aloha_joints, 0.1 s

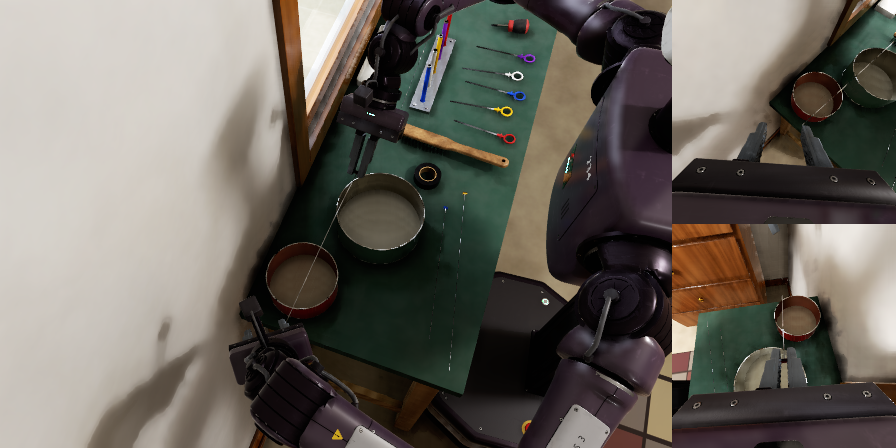R joints 74 45 -63 111 -70 6 -107, 473 -14 236, 10 63 -77, 99 -15 1, 8. L joints 51 70 -37 96 -77 10 -125, 539 308 212, 34 -49 -80, -83 -56 -1, 45. Torso joints 698. Camera 355 539 1103, 13 -45 -89, -96 -27 -1
[0.893, 1.225, -0.638, 1.682, -1.346, 0.179, -2.176, 0.41, 1.291, 0.777, -1.102, 1.934, -1.226, 0.108, -1.862, 0.07, 0.698]

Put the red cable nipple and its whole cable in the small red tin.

[0.978, 1.220, -0.715, 1.640, -1.384, 0.233, -2.248, 0.41, 1.312, 0.707, -1.119, 1.916, -1.231, 0.081, -1.831, 0.00, 0.696]
